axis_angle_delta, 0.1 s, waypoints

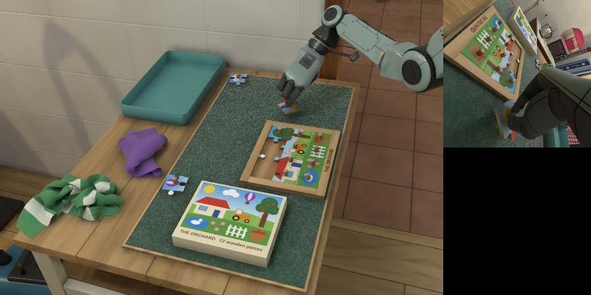R 659 17 894, 38 12 -92, -31 95 0, 0, tips 19 42 148, 22 68 150, 8 52 80, -13 49 71. Camera -191 860 1674, 64 -44 -62, -60 -80 -6

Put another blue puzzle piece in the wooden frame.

position: -1.1 1.8 1.3; rotation: 0.00 0.00 -1.00 10.0; thumb: 0.2 0.9 -0.3; index: 0.1 -1.0 -0.4; middle: 0.0 0.0 -0.3; ring: 0.0 0.0 -0.1
